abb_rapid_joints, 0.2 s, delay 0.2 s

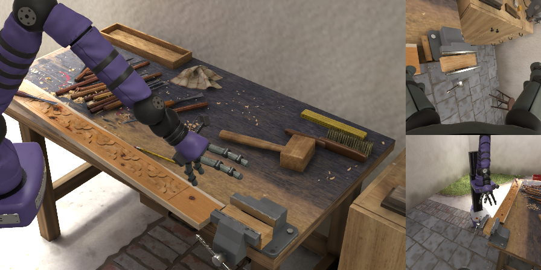R joints 4 24 -14 114 107 5 -74, 649 -160 236, 68 -18 -71, 46 -65 61, 126, tips 19 -101 127, 18 101 129, -18 101 129, -18 -101 130. Torso joints 513. Camera 483 -1342 1204, 8 81 -58, 100 -9 1
MoveAbsJ [4.1,23.5,-13.6,113.5,107.2,5.1,-73.9], vmax, fine, tool0;
g_MoveTo 126.1;
Set_thumb [18.5,-101.3,127.0];
Set_index [18.4,101.5,129.1];
Set_middle [-18.4,101.3,129.2];
Set_ring [-18.4,-100.9,129.5];
Set_torso [512.9];

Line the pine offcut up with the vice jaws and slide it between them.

MoveAbsJ [4.3,23.5,-13.4,113.6,107.0,5.1,-73.8], vmax, fine, tool0;
Set_thumb [18.5,-101.7,126.5];
Set_index [18.4,102.8,127.9];
Set_middle [-18.4,102.3,128.4];
Set_ring [-18.4,-102.3,128.2];
